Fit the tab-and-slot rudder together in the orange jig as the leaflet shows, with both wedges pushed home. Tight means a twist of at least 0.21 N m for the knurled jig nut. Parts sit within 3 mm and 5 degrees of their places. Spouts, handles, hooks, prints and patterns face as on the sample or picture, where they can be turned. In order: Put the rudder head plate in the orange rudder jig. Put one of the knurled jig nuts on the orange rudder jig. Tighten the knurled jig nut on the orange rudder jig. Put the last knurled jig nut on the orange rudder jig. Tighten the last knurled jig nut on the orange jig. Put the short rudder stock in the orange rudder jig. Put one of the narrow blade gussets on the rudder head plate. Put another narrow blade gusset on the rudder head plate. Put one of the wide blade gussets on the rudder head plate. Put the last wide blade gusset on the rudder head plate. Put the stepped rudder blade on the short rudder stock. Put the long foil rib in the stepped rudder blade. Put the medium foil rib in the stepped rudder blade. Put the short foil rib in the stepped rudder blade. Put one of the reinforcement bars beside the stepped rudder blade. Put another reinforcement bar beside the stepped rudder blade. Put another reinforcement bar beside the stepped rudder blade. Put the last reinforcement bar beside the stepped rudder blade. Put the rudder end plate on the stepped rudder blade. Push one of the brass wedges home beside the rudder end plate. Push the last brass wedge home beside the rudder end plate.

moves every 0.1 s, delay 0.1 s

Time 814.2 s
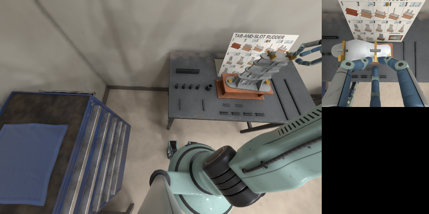C569 R663594350502589545585523452021t500481647i516509647m484509647e593520271

R508465498
R512459499
R513458499
R512461499
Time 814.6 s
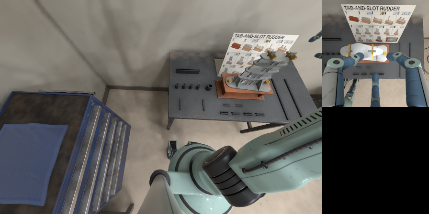C569 R667578349502589545585523452063t500460647i534520647m466520646e594520270

R508471500
R505482500
R503491500
hold
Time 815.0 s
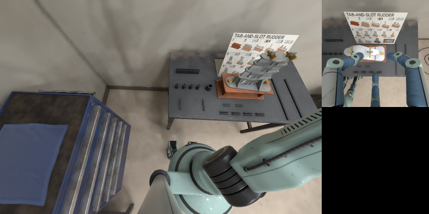C569 R670567349502589545585523452064t500460647i534520647m465520646e598523271

hold
hold
hold
hold
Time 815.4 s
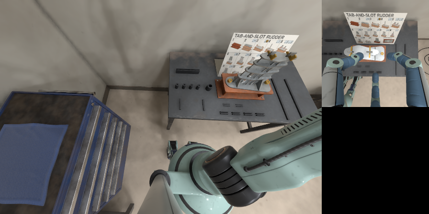C569 R670567349502589545585523452064t500460647i534520647m465520646e598523271

hold
hold
hold
hold
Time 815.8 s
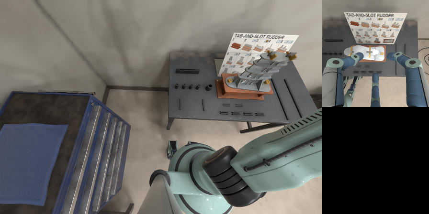C569 R670567349502589545585523452064t500460647i534520647m465520646e598523271

done
